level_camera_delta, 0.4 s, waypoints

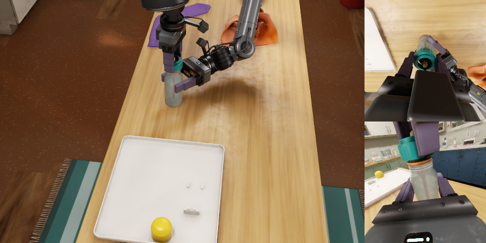R -29 862 1056, -79 0 -61, -61 0 79, 58. L -24 786 1060, 0 100 0, 34 0 94, 56. Camera 947, 0 70 71, 100 0 0

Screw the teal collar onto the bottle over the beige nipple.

R500500500500500500494 L499510501500500500495
